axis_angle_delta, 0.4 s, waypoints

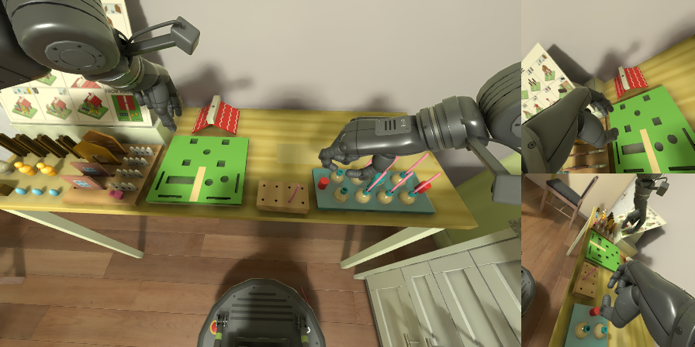R 373 -143 945, 10 14 -99, 29 94 16, 6, tips 18 32 106, 18 62 108, 6 44 73, -10 41 66, -22 39 59. L 479 195 983, 0 0 -100, -98 -21 0, 32, tips 15 -23 124, 24 -70 125, 7 -70 125, -10 -40 66, -21 -39 59. Base. Camera 164 2 1237, 57 2 -82, 2 -100 0

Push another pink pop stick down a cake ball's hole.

right position: -1.5 6.9 -1.4; rotation: 0.12 -0.27 0.96 5.9; gripper: 0.6; thumb: 0.0 0.0 0.0; index: 0.0 0.0 0.0; middle: 0.0 0.0 0.0; ring: 0.0 0.0 0.1; little: 0.0 0.0 0.0
left position: 0.0 0.0 0.0; rotation: -0.98 -0.21 -0.06 0.1; gripper: 3.2; thumb: 0.0 0.0 0.0; index: 0.0 0.0 0.0; middle: 0.0 0.0 0.0; ring: 0.0 -0.1 -0.1; little: 0.0 0.0 0.0
base: 0.0 0.0 0.0
